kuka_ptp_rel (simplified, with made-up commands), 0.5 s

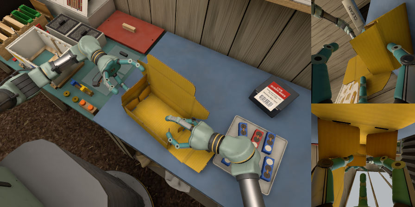R joints 50 49 -63 90 -68 67 18, 484 -118 884, -2 92 -39, -90 15 41, 59, tips 0 -35 145, 25 23 145, -38 21 146. L joints 43 33 -39 74 -78 93 70, 512 93 936, -13 -98 -12, 2 12 -99, 128, tips 0 72 147, 63 -36 147, -62 -36 147. Torso joints 344. Base. Camera 265 -237 1524, 35 31 -88, 58 -81 -5

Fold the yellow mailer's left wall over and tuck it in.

R: GRIP(71.6)
L: PTP_REL {A1 -1.10, A2 -1.56, A3 0.28, A4 -3.58, A5 2.06, A6 1.88, A7 -4.43}
L: GRIP(128.1)
L: SET_thumb({thumb_x 0.0, thumb_y 0.9, thumb_z -1.1})
